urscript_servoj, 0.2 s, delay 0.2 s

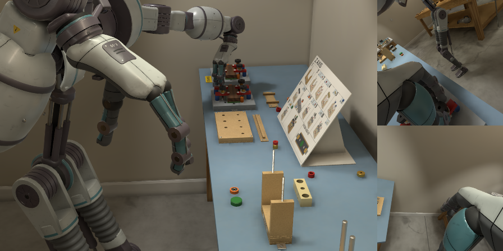R joints 32 70 34 117 69 -112 24, 470 -600 1352, 1 1 -100, 96 -26 1, 119, tips 21 -14 152, 30 130 154, 6 130 155. L joints -9 74 20 43 104 -108 -146, 217 921 891, 0 -1 -100, 7 100 -1, 21, tips 25 -35 153, 33 -76 154, 9 -78 154. Torso joints 531. Base. Camera 742 -1220 1696, -28 86 -42, 96 29 -3
servoj([0.5609, 1.2139, 0.5962, 2.0349, 1.2007, -1.9578, 0.4229]) # right
rq_move(0) # right
set_thumb([0.021, -0.014, 0.152]) # right
set_index([0.030, 0.130, 0.154]) # right
set_middle([0.006, 0.130, 0.155]) # right
servoj([-0.1656, 1.2951, 0.3545, 0.7459, 1.8186, -1.8798, -2.5432]) # left
rq_move(210) # left
set_thumb([0.025, -0.035, 0.153]) # left
set_index([0.033, -0.076, 0.154]) # left
set_middle([0.009, -0.078, 0.154]) # left
set_torso([0.531])
set_base([0.000, 0.000, 0.0000])

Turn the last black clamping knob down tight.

servoj([0.5608, 1.2142, 0.5950, 2.0341, 1.2002, -1.9569, 0.4228]) # right
servoj([-0.1718, 1.2986, 0.3511, 0.7611, 1.8127, -1.8811, -2.5427]) # left
rq_move(205) # left
set_thumb([0.025, -0.034, 0.153]) # left
set_index([0.033, -0.077, 0.154]) # left
set_middle([0.009, -0.079, 0.154]) # left
set_base([0.000, 0.000, -0.0001])
